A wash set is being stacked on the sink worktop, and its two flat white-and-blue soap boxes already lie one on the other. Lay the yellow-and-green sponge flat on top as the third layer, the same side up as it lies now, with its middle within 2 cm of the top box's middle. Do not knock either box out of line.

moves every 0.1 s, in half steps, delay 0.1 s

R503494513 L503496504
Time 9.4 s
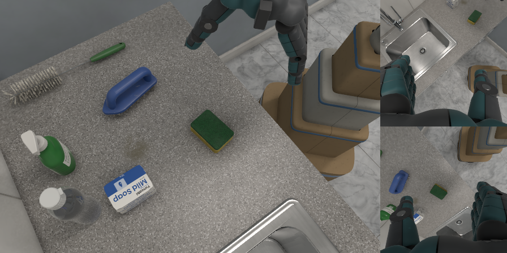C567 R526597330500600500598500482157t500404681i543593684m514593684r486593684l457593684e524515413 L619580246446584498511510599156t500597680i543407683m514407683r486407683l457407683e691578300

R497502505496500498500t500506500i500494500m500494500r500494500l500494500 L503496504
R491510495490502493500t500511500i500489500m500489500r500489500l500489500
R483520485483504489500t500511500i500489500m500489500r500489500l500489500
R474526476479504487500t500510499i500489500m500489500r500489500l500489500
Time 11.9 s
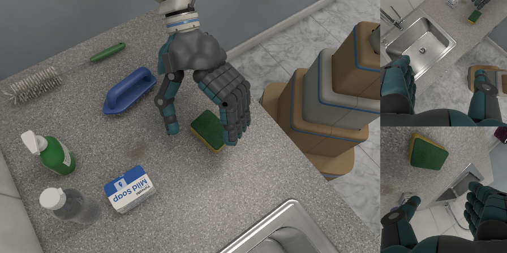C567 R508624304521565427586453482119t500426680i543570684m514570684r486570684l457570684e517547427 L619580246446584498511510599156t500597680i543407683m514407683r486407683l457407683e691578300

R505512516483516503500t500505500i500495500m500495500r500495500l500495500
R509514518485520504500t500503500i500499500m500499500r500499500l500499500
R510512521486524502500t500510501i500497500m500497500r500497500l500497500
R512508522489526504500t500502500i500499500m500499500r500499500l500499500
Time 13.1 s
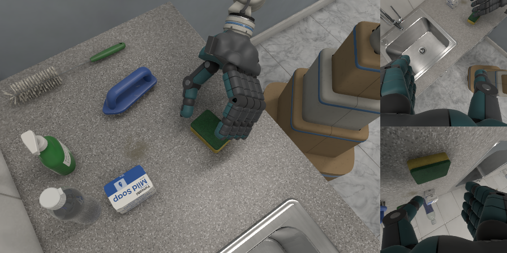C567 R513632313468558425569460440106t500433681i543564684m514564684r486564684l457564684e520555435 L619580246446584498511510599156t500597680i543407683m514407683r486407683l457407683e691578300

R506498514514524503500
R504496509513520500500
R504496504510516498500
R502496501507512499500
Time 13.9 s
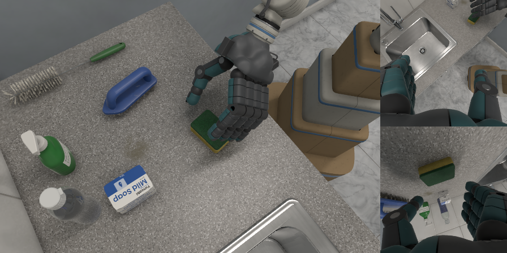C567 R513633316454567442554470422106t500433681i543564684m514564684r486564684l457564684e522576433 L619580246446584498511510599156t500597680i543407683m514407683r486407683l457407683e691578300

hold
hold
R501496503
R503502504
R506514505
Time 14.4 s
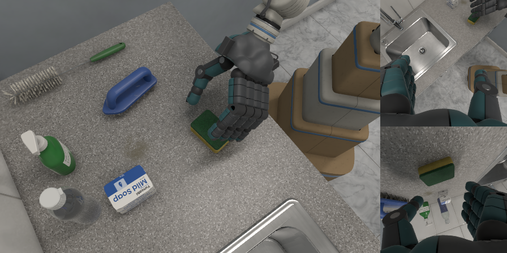C567 R513633316454567442554470422106t500433681i543564684m514564684r486564684l457564684e523577434 L619580246446584498511510599156t500597680i543407683m514407683r486407683l457407683e691578300

R506528505
R506540505
R504544504
R504538502
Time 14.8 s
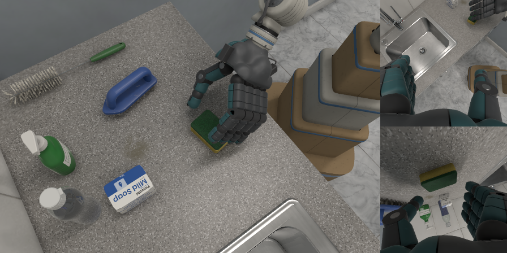C567 R514641316454567442554470422106t500433681i543564684m514564684r486564684l457564684e530593436 L619580246446584498511510599156t500597680i543407683m514407683r486407683l457407683e691578300

R502530501
R502520501
R500510500
hold
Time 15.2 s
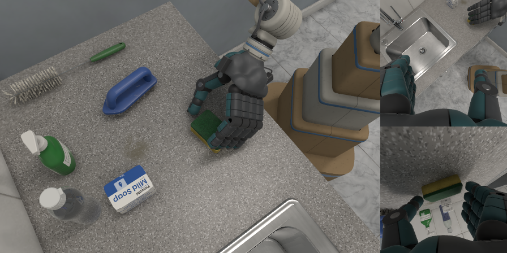C567 R514648316453567442554470422106t500433681i543564684m514564684r486564684l457564684e535601437 L619580246446584498511510599156t500597680i543407683m514407683r486407683l457407683e691578300

hold
hold
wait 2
R504492504
hold
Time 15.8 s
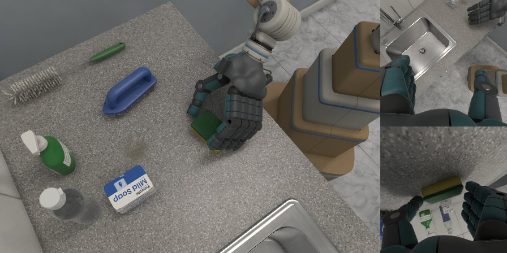C567 R514647316454567442554469422106t500433681i543564684m514564684r486564684l457564684e535600437 L619580246446584498511510599156t500597680i543407683m514407683r486407683l457407683e691578300

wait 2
Rt500502500i500497500m500497500r500497500l500497500
Rt500508500i500491500m500491500r500491500l500491500
Rt500511500i500488500m500488500r500488500l500488500
Rt500511500i500488500m500488500r500488500l500488500
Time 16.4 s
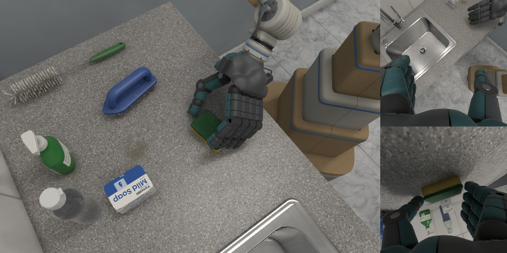C567 R514647316454567442554469422095t500437681i543557684m514557684r486557684l457557684e535600437 L619580246446584498511510599156t500597680i543407683m514407683r486407683l457407683e691578300

Rt500511500i500488500m500488500r500488500l500488500
Rt500511500i500495500m500495500r500495500l500495500
Rt500510500i500495500m500495500r500495500l500495500
Rt500505500i500496500m500496500r500496500l500496500
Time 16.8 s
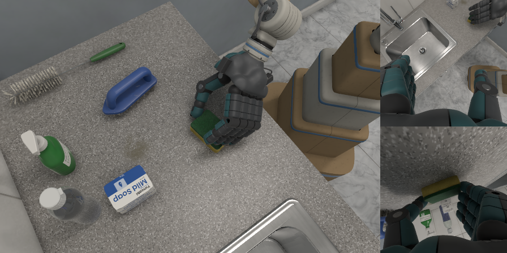C567 R514647316454567442554469422076t500447681i543549684m514549684r486549684l457549684e535600437 L619580246446584498511510599156t500597680i543407683m514407683r486407683l457407683e691578300

Rt500505500
Rt500501500i500499500m500499500r500499500l500499500
R501492503t500503500i500499500m500499500r500499500l500499500
R499478502
R495462497
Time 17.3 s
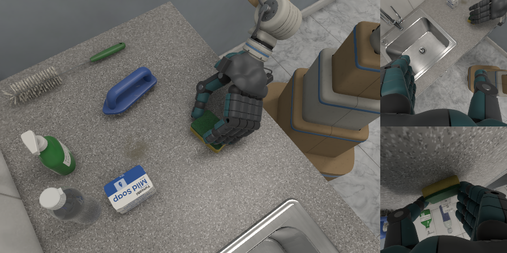C567 R514646316454567442554469422072t500449681i543547684m514547684r486547684l457547684e533598437 L619580246446584498511510599156t500597680i543407683m514407683r486407683l457407683e691578300

R489444490
R481432484499502502500
R468422475499504502500
R453420465499508502500
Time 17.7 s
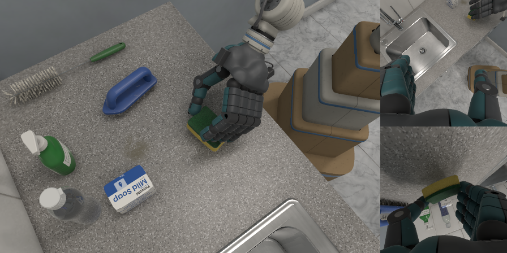C567 R511635313453566442553469421072t500449681i543547684m514547684r486547684l457547684e523581431 L619580246446584498511510599156t500597680i543407683m514407683r486407683l457407683e691578300

R442426455498510504500
R436440450496510504500
R430456447496510504500
R430470447496510504500
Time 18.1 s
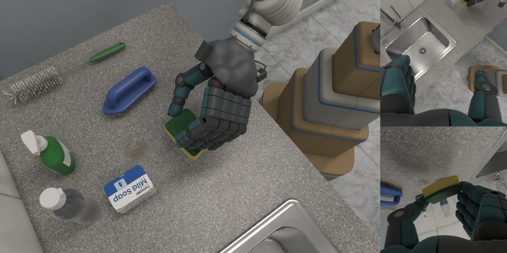C567 R497621302447565445548469418072t500449681i543547684m514547684r486547684l457547684e520579420 L619580246446584498511510599156t500597680i543407683m514407683r486407683l457407683e691578300

R438482453
R450492461498504504500
R463498472498504504500
R476500481
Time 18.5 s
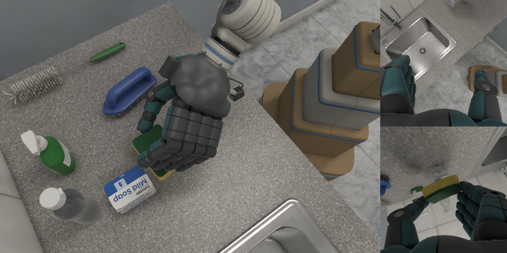C567 R484618291444564447545469416072t500449681i543547684m514547684r486547684l457547684e522587409 L618580246446584498511510599156t500597680i543407683m514407683r486407683l457407683e691578300

R490498493
hold
R503496504
R503496504497500501500
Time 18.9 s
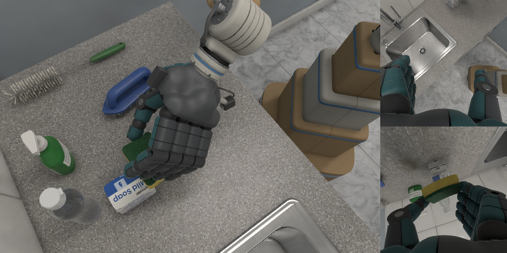C567 R481619289443563447544469416072t500449681i543547684m514547684r486547684l457547684e522589408 L619580246446584498511510599156t500597680i543407683m514407683r486407683l457407683e691578300

hold
hold
R492496494
R479498485
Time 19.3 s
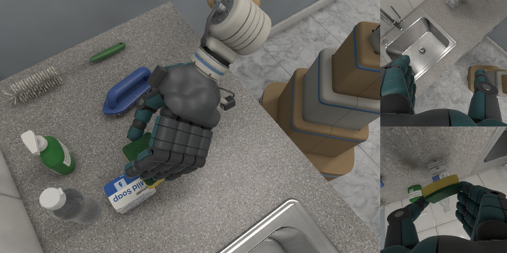C567 R480619289443562446544468416072t500449681i543547684m514547684r486547684l457547684e523589407 L619580246446584498511510599156t500597680i543407683m514407683r486407683l457407683e691578300

R468504475
R463510470
R464518473
R471526478
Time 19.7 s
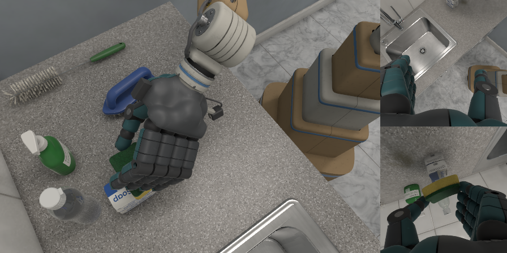C567 R472622282443563446544468416072t500449681i543547684m514547684r486547684l457547684e525593399 L619580246446584498511510599156t500597680i543407683m514407683r486407683l457407683e691578300

R484530487
R494526495
R500518500
R503510504
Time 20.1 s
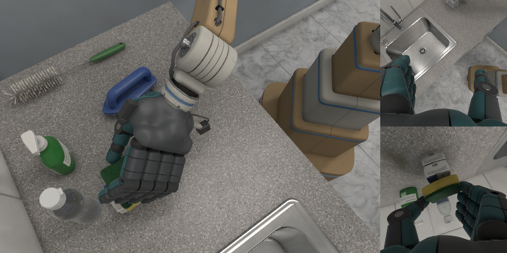C567 R469628280443562446544468416072t500449681i543547684m514547684r486547684l457547684e527598396 L619580246446584498511510599156t500597680i543407683m514407683r486407683l457407683e691578300

R503504504
hold
hold
hold
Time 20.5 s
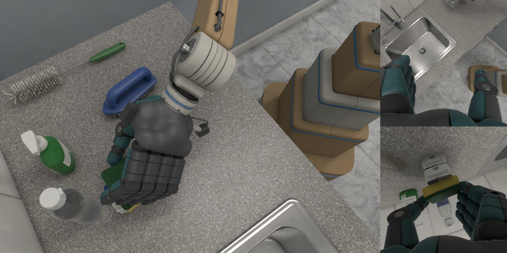C567 R469630280443562446544468416072t500449681i543547684m514547684r486547684l457547684e528598396 L619580246446584498511510599156t500597680i543407683m514407683r486407683l457407683e691578300

R503494504t500500499i500501500m500501500r500501500l500501500
R503492504t500491500i500510500m500510500r500510500l500510500
R503492504t500480500i500521500m500521500r500521500l500521500
R503490504t500478500i500522500m500522500r500522500l500522500
Rt500481499i500517499
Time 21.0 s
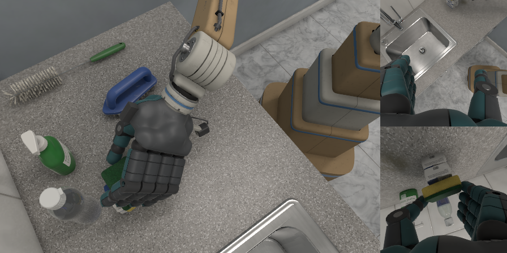C567 R469629280443562446544468416101t500437681i543563684m514563684r486563684l457563684e528598396 L619580246446584498511510599156t500597680i543407683m514407683r486407683l457407683e691578300

R503488504t500489499m500508499r500508499l500508499
R504482504i500503499
R510472507
R515460514
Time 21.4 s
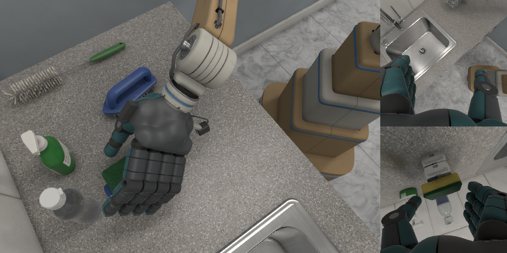C567 R470627280443562446544468416118t500427680i543571683m514571683r486571683l457571683e527596397 L619580246446584498511510599156t500597680i543407683m514407683r486407683l457407683e691578300

R523450521
R532440530
R542436537
R550438543
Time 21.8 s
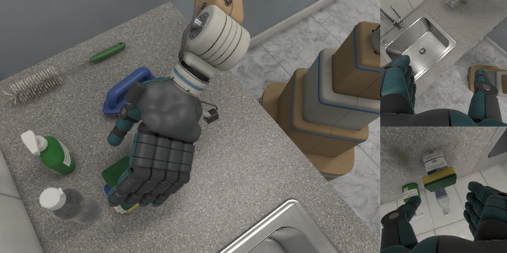C567 R475616285443562446545468416119t500426680i543571683m514571683r486571683l457571683e522587404 L619580246446584498511510599156t500597680i543407683m514407683r486407683l457407683e691578300

R553442547
R550452543
R542462537
R534472531
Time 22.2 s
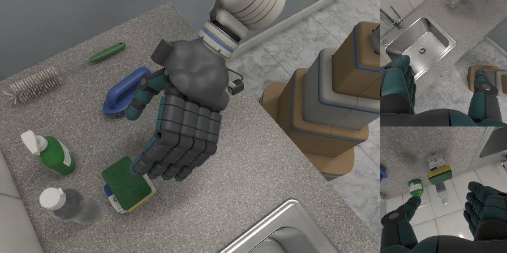C567 R487606295443562446545468416119t500426680i543571683m514571683r486571683l457571683e517571413 L619580246446584498511510599156t500597680i543407683m514407683r486407683l457407683e691578300

R526478524
R514486516
R504490509
hold
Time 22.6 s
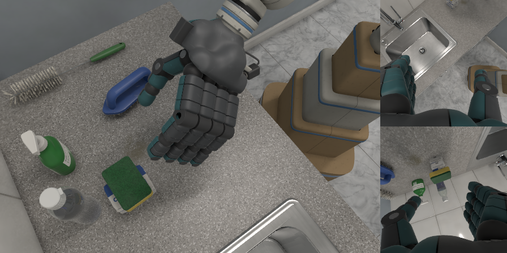C567 R490603298443562446544468416119t500426680i543571683m514571683r486571683l457571683e516564416 L619580246446584498511510599156t500597680i543407683m514407683r486407683l457407683e691578300

hold
hold
hold
R504494506
R503492508
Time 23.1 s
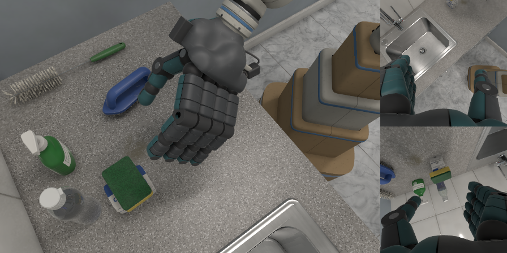C567 R490603298443562446544468416119t500426680i543571683m514571683r486571683l457571683e516563416 L619580246446584498511510599156t500597680i543407683m514407683r486407683l457407683e691578300

hold
hold
hold
hold
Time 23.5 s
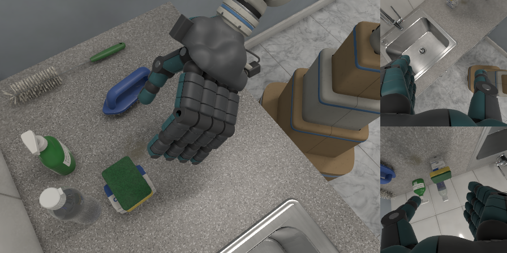C567 R490603298443562446544468416119t500426680i543571683m514571683r486571683l457571683e516562416 L619580246446584498511510599156t500597680i543407683m514407683r486407683l457407683e691578300

hold
hold
hold
hold
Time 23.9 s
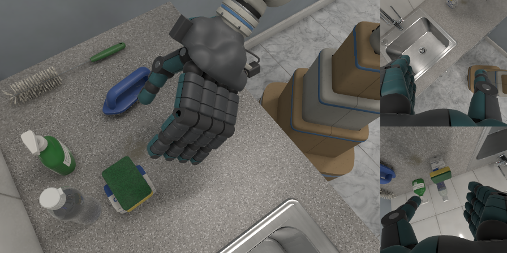C567 R490603298443562446544468416119t500426680i543571683m514571683r486571683l457571683e516562416 L619580246446584498511510599156t500597680i543407683m514407683r486407683l457407683e691578300

hold
hold
hold
hold
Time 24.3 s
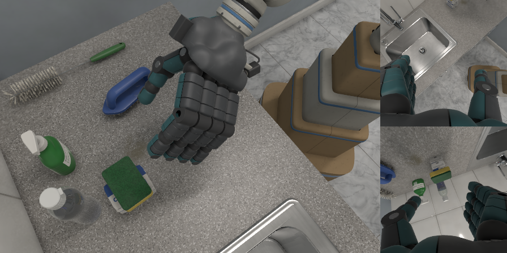C567 R490603298443562446544468416119t500426680i543571683m514571683r486571683l457571683e516562416 L619580246446584498511510599156t500597680i543407683m514407683r486407683l457407683e691578300

done
